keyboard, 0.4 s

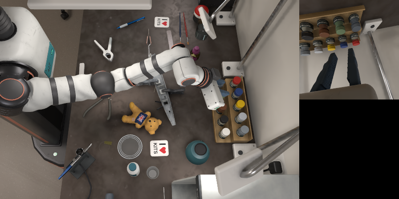R 256 791 391, 70 69 16, -23 0 97, 34. Camera 917, 1 92 39, 100 -1 0

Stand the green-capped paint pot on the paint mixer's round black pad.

> a2 f10 w5 e1 j1
